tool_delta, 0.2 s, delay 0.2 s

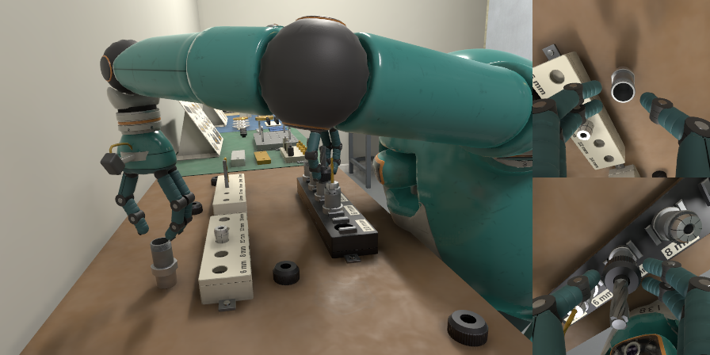R 107 209 767, -1 100 -2, 54 3 84, 45, tips 0 -32 145, 12 31 146, -12 30 146. L -183 213 524, 1 100 -1, -94 1 33, 41, tips 0 29 146, 12 -29 147, -12 -28 147. Base. Camera 1175, -2 27 96, 100 7 0

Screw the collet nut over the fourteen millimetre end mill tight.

R499500501500497399500t500500500i500500500m500500500 L500500501500500500499t500500500i500500500m500500500 B500500500
